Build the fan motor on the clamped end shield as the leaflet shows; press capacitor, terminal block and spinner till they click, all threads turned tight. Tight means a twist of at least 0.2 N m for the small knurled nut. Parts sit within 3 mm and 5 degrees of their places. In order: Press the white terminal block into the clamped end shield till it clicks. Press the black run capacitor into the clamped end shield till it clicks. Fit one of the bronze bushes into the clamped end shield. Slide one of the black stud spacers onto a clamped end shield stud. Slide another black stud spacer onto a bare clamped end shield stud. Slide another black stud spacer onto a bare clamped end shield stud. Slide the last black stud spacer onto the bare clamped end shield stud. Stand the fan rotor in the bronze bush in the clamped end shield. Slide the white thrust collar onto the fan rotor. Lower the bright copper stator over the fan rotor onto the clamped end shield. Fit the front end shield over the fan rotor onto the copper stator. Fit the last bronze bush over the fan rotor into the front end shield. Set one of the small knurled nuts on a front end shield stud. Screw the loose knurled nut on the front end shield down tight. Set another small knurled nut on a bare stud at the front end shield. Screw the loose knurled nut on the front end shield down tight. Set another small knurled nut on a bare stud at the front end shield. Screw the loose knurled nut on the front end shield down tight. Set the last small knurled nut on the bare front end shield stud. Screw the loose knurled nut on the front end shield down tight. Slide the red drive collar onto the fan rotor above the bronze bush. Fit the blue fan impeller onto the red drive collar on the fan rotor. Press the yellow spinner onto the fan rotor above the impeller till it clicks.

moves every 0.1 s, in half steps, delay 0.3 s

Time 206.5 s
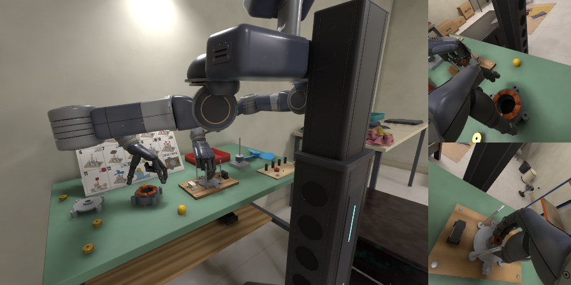C515 R492584436502600497540497408014t515531624i524561625m507561625r490543556l478542551e544518493 L438577407502595469400500494096t515512623i524394624m506394626r490460566l479461559e426518352

hold
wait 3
R501500498
hold
R503498499
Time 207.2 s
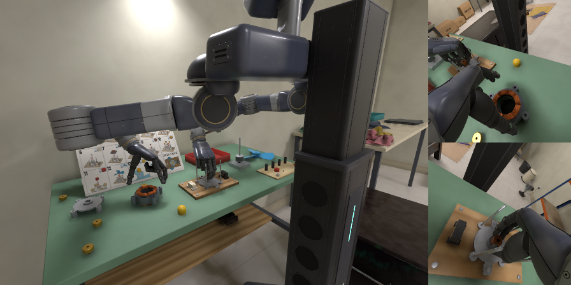C515 R493584436502600497540497408014t514531624i524560625m507561625r490543556l478542551e544519493 L438577407502595469400500494096t515512623i524394624m506394626r490460566l479461559e426518352

hold
hold
R504506500498500504500
R504512500497500507500t502511497m499493497
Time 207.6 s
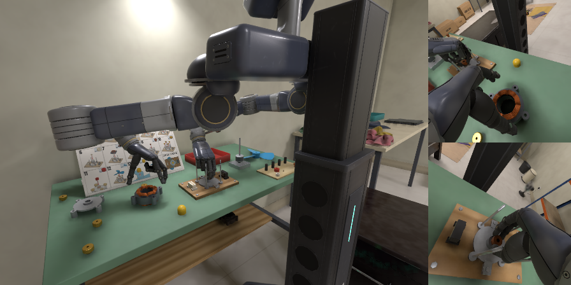C515 R492584436502600497540497408014t514531624i524560625m507561625r490543556l478542551e544519493 L438577407502595469400500494096t515512623i524394624m506394626r490460566l479461559e426518352

hold
hold
hold
hold
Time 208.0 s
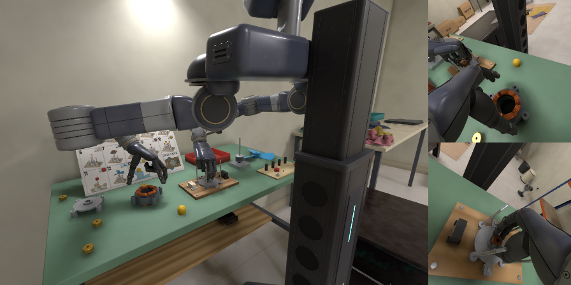C515 R493586436499600495540496408014t515531624i524560625m506560625r490543556l478542551e545520494 L438577407502595469400500494096t515512623i524394624m506394626r490460566l479461559e426518352

hold
Rt499512497m500495499
hold
hold
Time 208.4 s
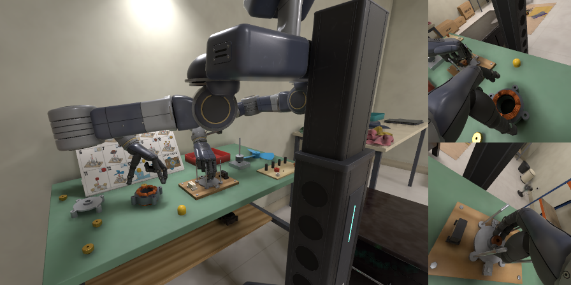C515 R493586436499600495540496408014t516531624i524560625m506560624r490543556l478542551e546520494 L438577407502595469400500494096t515512623i524394624m506394626r490460566l479461559e426518352

Rt500511497i499495499m500496498
R502500501t500505499i500498500m500498500
Rt500499500i500501500m500501500
R502496501t500498500i500502500m500502500
